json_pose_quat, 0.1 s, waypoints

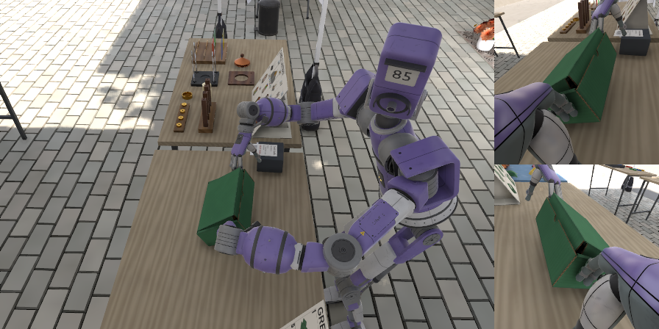R 466 -212 114, -33 26 -91, 77 63 -10, 88, tips 15 -5 124, 20 97 125, 4 99 125, -13 99 122. L 546 136 112, -41 -9 -91, -40 91 10, 88, tips 15 5 124, 21 -98 125, 4 -98 125, -13 -99 122. Base. Camera 647 856 1108, -12 -73 -67, -99 14 1
{"right": {"position": [0.466, -0.212, 0.114], "rotation": [0.210, -0.426, -0.879, -0.047], "gripper": 0.088, "thumb": [0.015, -0.005, 0.124], "index": [0.020, 0.097, 0.125], "middle": [0.004, 0.099, 0.125], "ring": [-0.013, 0.099, 0.122]}, "left": {"position": [0.546, 0.136, 0.112], "rotation": [0.217, 0.213, -0.953, -0.002], "gripper": 0.088, "thumb": [0.015, 0.005, 0.124], "index": [0.021, -0.098, 0.125], "middle": [0.004, -0.098, 0.125], "ring": [-0.013, -0.099, 0.122]}, "base": [0.000, 0.000, 0.000]}

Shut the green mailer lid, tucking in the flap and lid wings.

{"right": {"position": [0.449, -0.202, 0.094], "rotation": [0.134, -0.411, -0.899, -0.070], "gripper": 0.095, "index": [0.031, 0.121, 0.116], "middle": [0.004, 0.100, 0.126], "ring": [-0.012, 0.099, 0.122]}, "left": {"position": [0.526, 0.131, 0.093], "rotation": [0.147, 0.199, -0.968, 0.037], "gripper": 0.096, "index": [0.031, -0.121, 0.117], "middle": [0.004, -0.099, 0.125]}}
